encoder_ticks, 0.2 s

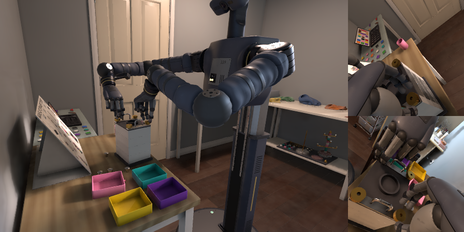R joints 77 50 -80 88 116 -73 -69, 520 -196 205, 0 1 -100, -17 99 1, 29, tips 15 25 124, 24 69 125, 6 69 125, -10 40 66, -22 40 59. L joints 67 17 -76 109 66 -66 7, 405 -105 203, 0 0 -100, -16 99 0, 31, tips 14 -24 125, 24 -70 126, 6 -69 125, -10 -40 66, -21 -39 59. Torso joints 757. Base. Camera 649 680 437, -41 -87 -26, -91 42 3
2919,2622,1134,3045,3367,1218,1267,29,15,25,124,24,69,125,6,69,125,-10,40,66,-22,40,59,2809,2243,1179,3291,2802,1298,2128,31,14,-24,125,24,-70,126,6,-69,125,-10,-40,66,-21,-39,59,757,0,0,2048

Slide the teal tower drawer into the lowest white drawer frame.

2944,2664,1158,3071,3385,1173,1277,29,15,25,124,24,69,125,6,69,125,-10,40,66,-21,40,59,2826,2291,1208,3334,2838,1275,2130,31,15,-23,124,24,-70,126,6,-70,125,-10,-40,66,-21,-39,59,757,0,0,2048
